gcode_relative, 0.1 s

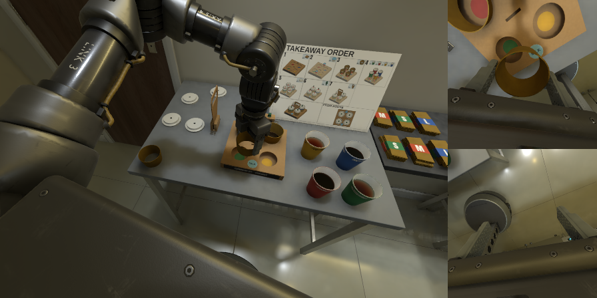R 338 -505 1061, 0 0 -100, 0 -100 0, 110. L 491 101 930, -1 1 -100, -63 -77 0, 79. Base. Head 23 53. Camera 119 29 1378, 56 24 -80, 39 -92 0

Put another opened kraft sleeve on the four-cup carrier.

T2 G91 G1 X6.8 Y-17.7 Z-1.1 A-0.3 B0.0 C0.5 S77.4
